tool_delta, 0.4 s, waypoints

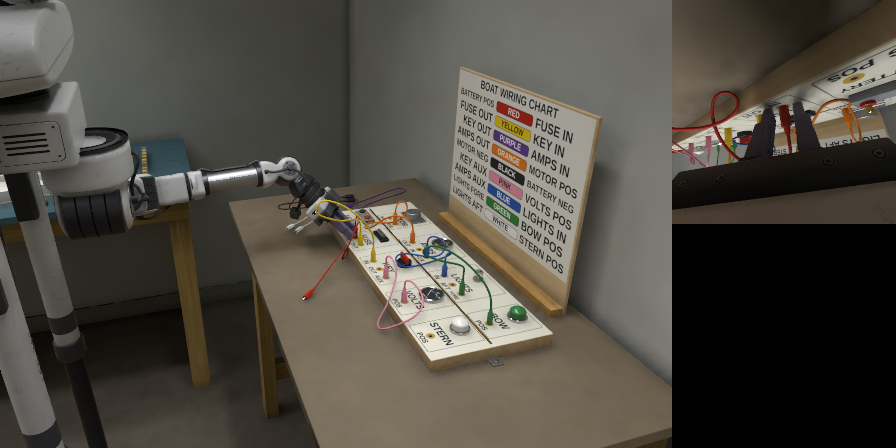R 31 655 1316, 72 68 -16, 22 0 98, 23. Base. Camera 700, 0 43 90, 100 1 0

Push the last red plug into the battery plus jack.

R499500493500501500500 B500500500
